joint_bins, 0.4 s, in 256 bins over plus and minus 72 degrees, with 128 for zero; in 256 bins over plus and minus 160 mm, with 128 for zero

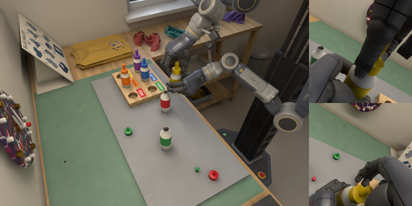R joints 37 104 -90 118 65 -88 99, 449 -117 256, 0 2 -100, 97 -26 0, 39, tips 15 20 124, 24 74 125, 6 74 125, -10 40 66, -22 39 59. L joints -26 14 -35 100 -44 -67 123, 460 -133 180, 53 -70 -48, -80 -60 -2, 16, tips 15 -29 123, 23 -58 124, 7 -62 124, -10 -43 56, -22 -42 51. Torso joints 630. Base. Camera 804 423 731, -31 -63 -71, -89 45 -1

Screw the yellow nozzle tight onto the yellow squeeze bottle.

155 119 133 125 146 174 37 104 128 128 128 128 128 128 128 128 128 128 128 128 128 128 128 155 120 133 136 199 164 52 3 128 128 128 128 128 128 128 128 128 128 128 128 128 128 128 126 128 128 128
